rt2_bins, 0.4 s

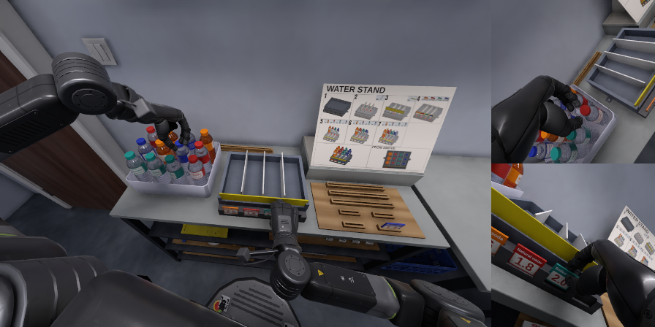R 367 24 61, 53 11 -84, 82 18 54, 0, tips 15 41 124, 24 55 126, 7 55 126, -10 43 56, -22 42 51. L 369 323 282, 0 0 -100, -98 20 0, 15, tips 15 -32 125, 24 -62 125, 7 -62 126, -10 -40 66, -21 -39 59. Base. Head 19 45. Camera 92 28 587, 63 23 -74, 32 -95 -2

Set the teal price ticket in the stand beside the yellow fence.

0 128 128 127 128 126 128 255 128 123 129 129 131 129 128 130 129 128 128 128 128 128 128 128 128 128 128 128 128 216 128 128 128 128 128 128 128 128 128 128 128 128 128 128 128 128 128 128 128 128
